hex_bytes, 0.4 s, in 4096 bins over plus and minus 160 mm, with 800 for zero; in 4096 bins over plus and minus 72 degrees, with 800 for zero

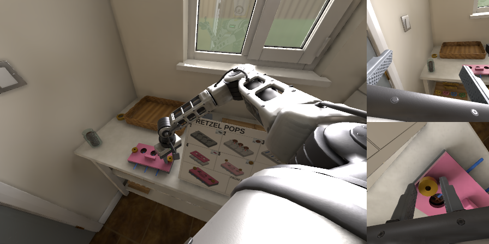R -65 527 324, 0 100 0, -77 0 -64, 38. L -518 155 -91, 6 7 100, 93 35 -8, 110. Base. Head -36 42. Camera 579, 0 67 74, 100 0 0

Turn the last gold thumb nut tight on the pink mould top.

8008008008048047F8CE9800800800800800800000800800800800800
